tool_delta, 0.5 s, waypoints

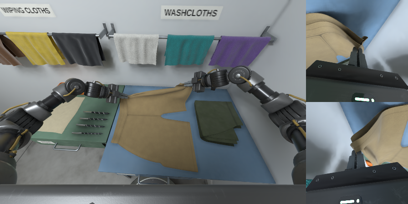R 216 479 542, -51 67 55, -13 57 -81, 4. L -181 544 496, 64 67 38, 10 -57 82, 4. Base. Head 0 50. Camera 1450, 0 77 64, 100 0 0

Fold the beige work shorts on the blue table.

R501499499500501500496 L502500499500501500500 B500500500
